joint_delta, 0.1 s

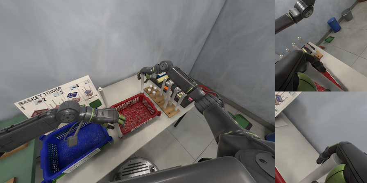R joints 57 32 -46 73 74 -55 -23, 639 -148 233, 17 17 -97, 68 69 24, 37, tips 15 21 125, 23 73 125, 6 73 126, -10 40 65, -21 39 59. L joints 54 56 -69 132 87 -49 -22, 305 55 232, 0 -22 -97, -4 97 -22, 36, tips 15 -21 125, 23 -73 126, 6 -72 125, -10 -40 66, -21 -39 60. Torso joints 466. Base. Head -10 47. Camera 101 -14 694, 67 -12 -73, -17 -98 0

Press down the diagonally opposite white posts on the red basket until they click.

R495496498489500504491501t500500500i500500500m500500500r500500501l500500501 L495497495492498501493501t500500500i500500499m500500500r499500500l500500500 B500500500
